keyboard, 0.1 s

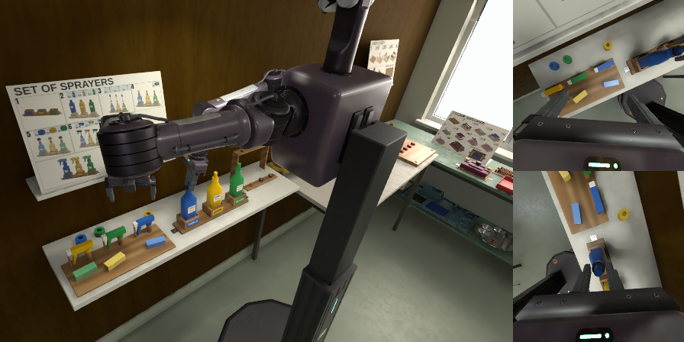R -160 694 949, -15 98 -10, -50 1 87, 28. L -310 641 784, -7 96 25, 97 0 26, 110. Base. Camera 1691, 7 53 84, 99 -13 0

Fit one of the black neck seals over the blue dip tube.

R> z13
